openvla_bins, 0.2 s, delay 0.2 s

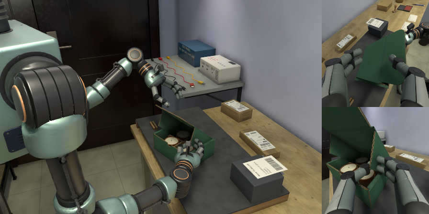R 125 143 1027, 29 -39 87, 96 10 -28, 3, tips 0 -10 145, 12 11 148, -12 9 146. L 48 -32 1074, 67 73 -13, -63 46 -62, 61, tips 0 40 146, 12 -38 147, -12 -38 147. Base. Camera 772, -3 -88 -47

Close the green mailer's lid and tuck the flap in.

128 128 128 128 128 128 0 128 128 128 128 128 128 128 128 128 128 128 128 129 128 128 125 128 128 128 128 128 128 128 128 128 128 128 128
